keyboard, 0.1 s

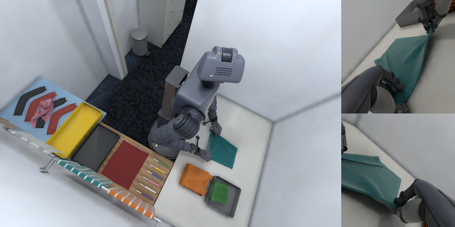R 461 1268 150, 35 93 -11, 89 -37 -28, 0, tips 15 42 124, 22 51 126, 6 50 125, -12 47 122, -27 49 109. L 537 1287 351, 6 99 -9, -59 11 80, 33, tips 15 -19 124, 21 -66 125, 4 -68 125, -12 -67 122, -28 -67 109. Base. Camera 2085, 11 92 38, 99 -12 0

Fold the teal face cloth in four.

L> d1 s1 x10 index 0 1 0 middle 0 1 0 ring 0 1 0 little 0 1 0
